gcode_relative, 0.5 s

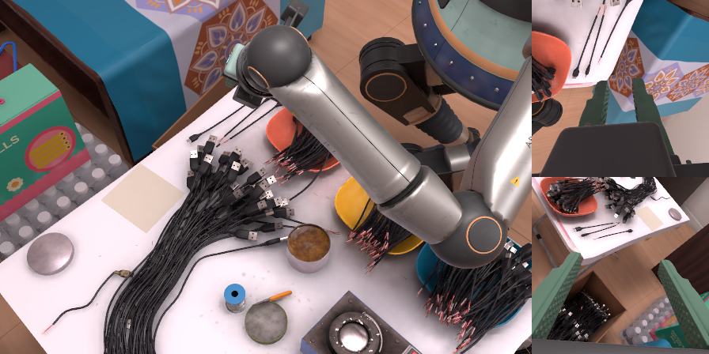R 460 -145 225, 10 86 -49, 93 9 35, 80. L 462 185 154, 22 -57 -79, 89 -22 40, 24. Camera 422 748 756, 1 -56 -83, -100 0 -1

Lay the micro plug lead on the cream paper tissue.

T2 G91 G1 X12.3 Y-40.2 Z-30.2 A19.3 B-1.3 C-6.7 S12.7
